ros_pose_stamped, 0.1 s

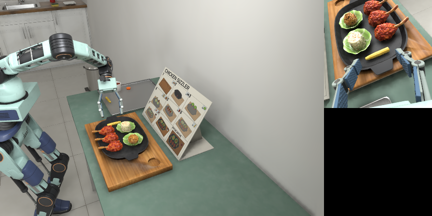R 511 -16 75, 14 -71 -69, -98 -20 0, 86. Base. Camera 697 -1158 807, 6 85 -53, 100 -7 -1
pose: {position: {x: 0.5105, y: -0.0161, z: 0.0749}, orientation: {x: 0.711, y: -0.584, z: 0.302, w: 0.248}}
gripper: {position: 0.0857}
base: {forward: 0.0000, left: 0.0000, turn_left: 0.000}

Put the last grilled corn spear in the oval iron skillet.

pose: {position: {x: 0.5037, y: 0.0283, z: 0.0860}, orientation: {x: 0.646, y: -0.661, z: 0.266, w: 0.273}}
base: {forward: 0.0001, left: 0.0000, turn_left: 0.000}
